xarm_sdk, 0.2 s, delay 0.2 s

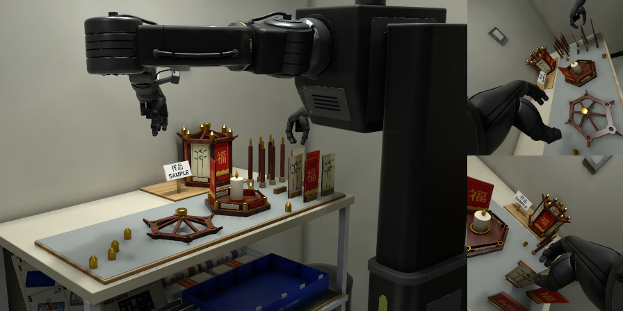R 494 -220 191, 0 1 -100, 98 18 0, 22, tips 13 22 104, 19 56 105, 5 57 105, -8 34 55, -18 33 50. L 450 274 285, 0 -1 -100, -76 65 0, 54, tips 12 -6 105, 20 -72 105, 5 -73 105, -8 -34 55, -18 -33 50. Base. Camera -704 883 507, 79 -57 -22, -58 -81 0
right.set_servo_cartesian([494.5, -219.8, 191.3, 179.7, -0.3, 100.2])
right.set_gripper_position(227)
right.move_thumb(12.8, 22.5, 103.9)
right.move_index(19.4, 56.4, 104.8)
right.move_middle(5.0, 56.9, 105.0)
right.move_ring(-8.3, 33.8, 55.3)
right.move_little(-18.2, 32.8, 50.0)
left.set_servo_cartesian([449.8, 274.4, 285.3, -179.8, -0.3, -130.9])
left.set_gripper_position(574)
left.move_thumb(12.4, -5.6, 104.6)
left.move_index(20.1, -72.4, 105.1)
left.move_middle(5.1, -72.8, 105.2)
left.move_ring(-8.2, -34.0, 55.5)
left.move_little(-18.0, -32.6, 50.2)
base.move(0.0, 0.0, 0.0)

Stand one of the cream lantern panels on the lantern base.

right.set_servo_cartesian([494.4, -225.4, 179.2, 180.2, -0.1, 99.2])
right.move_thumb(12.9, 22.4, 103.8)
right.move_middle(4.8, 56.9, 105.0)
right.move_ring(-8.3, 34.0, 56.1)
right.move_little(-18.0, 32.1, 49.8)
left.set_servo_cartesian([450.5, 274.6, 285.0, -179.8, -0.3, -130.8])
left.set_gripper_position(580)
left.move_thumb(12.8, -5.0, 104.7)
left.move_index(20.2, -72.8, 105.0)
left.move_middle(5.3, -73.6, 105.3)
left.move_ring(-8.3, -34.1, 54.8)
left.move_little(-17.8, -32.7, 50.8)
